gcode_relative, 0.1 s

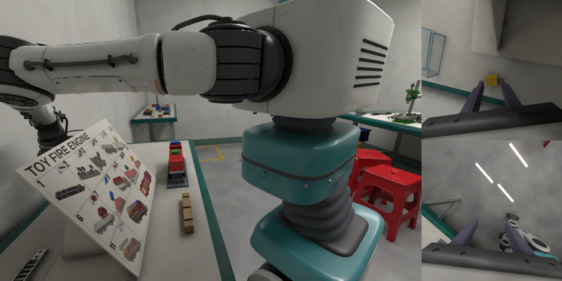R 379 -330 237, 0 0 -100, -99 -16 0, 77. L 586 446 42, 18 -4 -98, -96 21 -18, 46. Base. Camera -163 450 395, 73 -61 -30, -64 -77 -1

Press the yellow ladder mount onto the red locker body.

T2 G91 G1 X0.8 Y-0.4 Z-6.4
